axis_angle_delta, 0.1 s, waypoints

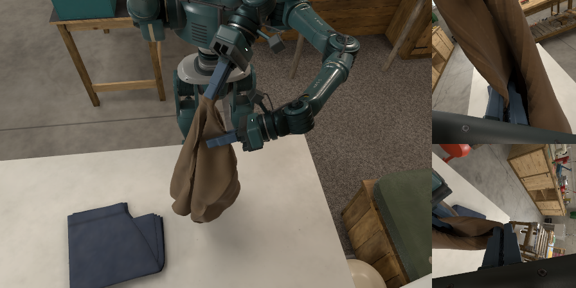R 569 -71 615, 62 -52 -58, 44 -38 81, 3. L 575 -72 459, -3 -94 -34, -83 21 -51, 5. Base. Camera 1025 -117 1086, -57 7 -82, 12 99 0

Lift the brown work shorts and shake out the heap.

right position: -0.1 0.0 0.2; rotation: -0.63 -0.77 0.07 0.4; gripper: 0.2
left position: -0.1 0.0 -0.1; rotation: 0.38 -0.73 -0.57 0.3; gripper: 0.5
base: 0.0 0.0 0.0
